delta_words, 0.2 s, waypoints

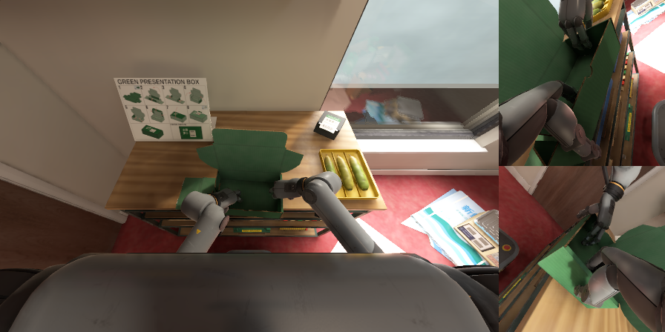R 126 645 262, 1 96 27, -100 -2 8, 4, tips 17 36 122, 24 56 124, 6 56 123, -14 43 56. L -84 669 217, -9 100 -2, -68 -8 -73, 96, tips 18 8 122, 29 -106 123, 6 -108 124, -13 -40 67. Base. Head 0 58. Camera 1491, 0 85 53, 100 0 0

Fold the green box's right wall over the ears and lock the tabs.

R left 1 down 16 away 2 tipaway 0 close 4t501511496i500495499m500496498r500500500 L left 3 down 9 near 2 tipnear 2 tipleft 1t500500500i500500500m500503502r500501500 B500500500 E501500
